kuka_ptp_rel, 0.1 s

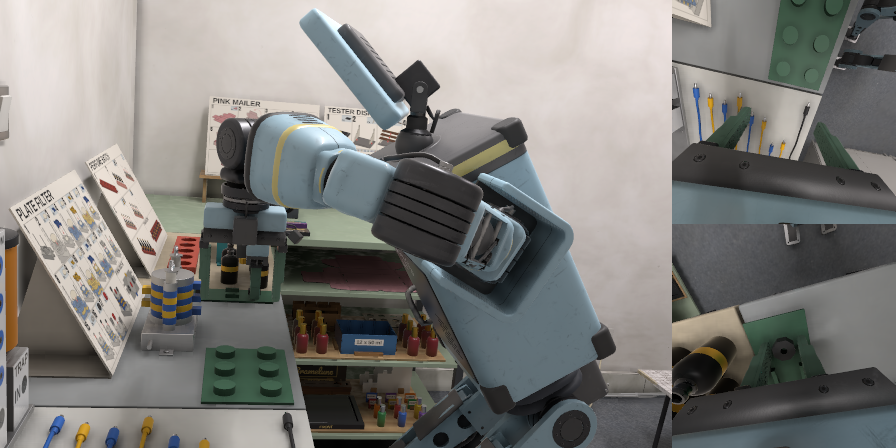R joints 122 62 -99 131 -96 83 -110, 395 -257 18, 0 0 -100, 2 100 0, 37. L joints 150 58 -101 117 -71 95 -32, 441 273 186, 0 0 -100, -100 1 0, 88. Torso joints 338. Base. Camera 467 1206 484, -16 -97 -20, -99 14 9

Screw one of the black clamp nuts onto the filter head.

R: PTP_REL {A1 0.08, A2 -0.02, A3 0.06, A4 0.03, A5 0.13, A6 0.10, A7 0.02}
R: GRIP(15.5)
